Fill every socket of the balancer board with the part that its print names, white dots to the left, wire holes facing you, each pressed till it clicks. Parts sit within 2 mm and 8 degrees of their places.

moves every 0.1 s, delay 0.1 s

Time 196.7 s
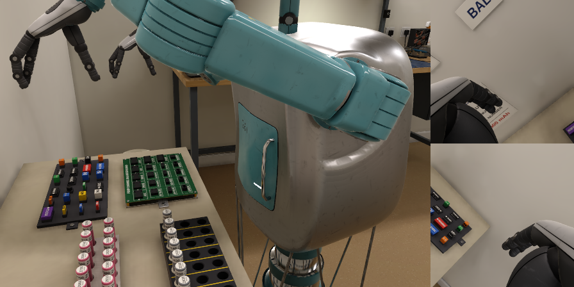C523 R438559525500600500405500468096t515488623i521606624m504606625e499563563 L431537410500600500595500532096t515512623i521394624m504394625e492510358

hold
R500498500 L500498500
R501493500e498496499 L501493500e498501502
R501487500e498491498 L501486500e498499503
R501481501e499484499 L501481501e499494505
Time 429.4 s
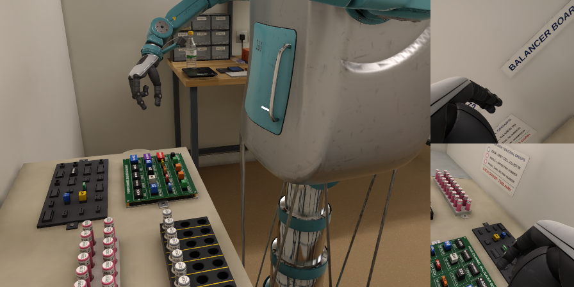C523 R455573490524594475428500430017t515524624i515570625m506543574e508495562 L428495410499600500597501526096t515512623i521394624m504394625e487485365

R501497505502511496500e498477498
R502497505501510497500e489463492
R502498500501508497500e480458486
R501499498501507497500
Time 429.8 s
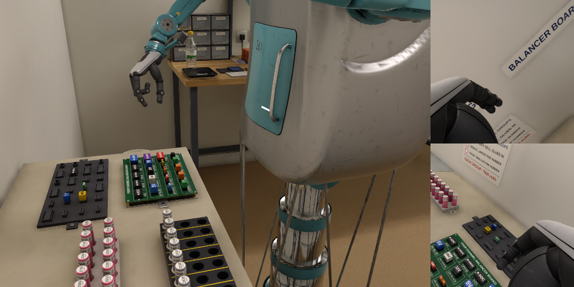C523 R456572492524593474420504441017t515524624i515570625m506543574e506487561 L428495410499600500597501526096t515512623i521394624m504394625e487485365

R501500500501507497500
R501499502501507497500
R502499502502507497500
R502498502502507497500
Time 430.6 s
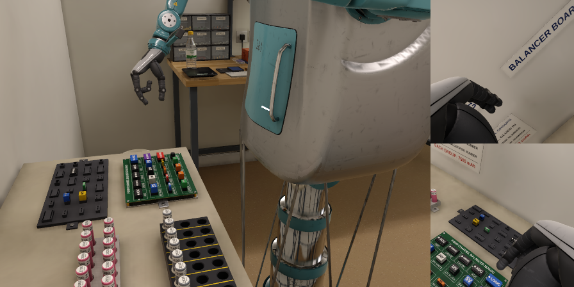C523 R457570493527592472409514460017t515524624i515570625m506543574e495466549 L428495410499600500597501526096t515512623i521394624m504394625e487485365

R504496507505528488500
R505500508507532486500
R504505507507530486500
R503505505505520491500
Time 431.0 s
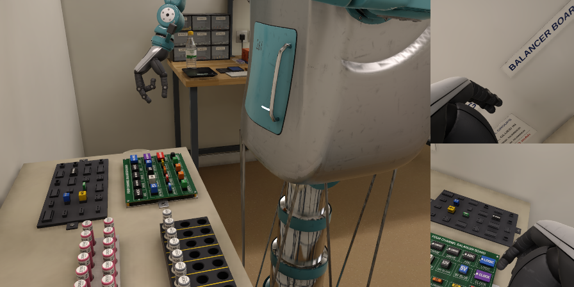C523 R459570496531590468405532499017t515524624i515570625m506543574e488455535 L428495410499600500597501526096t515512623i521394624m504394625e487485365

hold
hold
R500500500500500500500
hold
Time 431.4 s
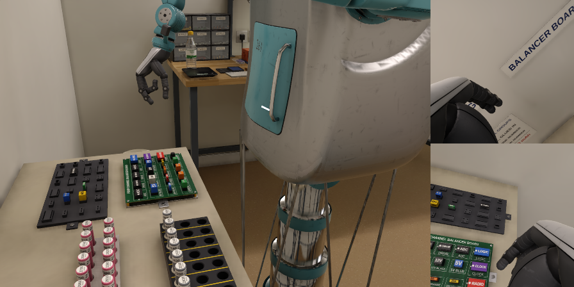C523 R460571496531589466408537512017t515524624i515570625m506543574e484452529 L428495410499600500597501526096t515512623i521394624m504394625e487485365

hold
hold
hold
hold
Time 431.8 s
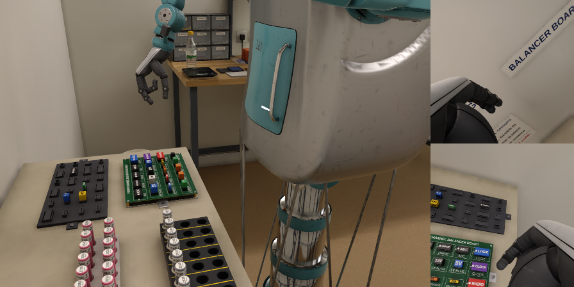C523 R459571496531589467408537512017t515524624i515570625m506543574e484452529 L428495410499600500597501526096t515512623i521394624m504394625e487485365

hold
hold
hold
hold
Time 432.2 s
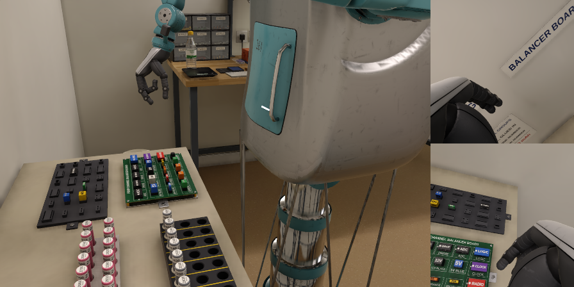C523 R459571496531589467408537512017t515524624i515570625m506543574e484452529 L428495410499600500597501526096t515512623i521394624m504394625e487485365

done
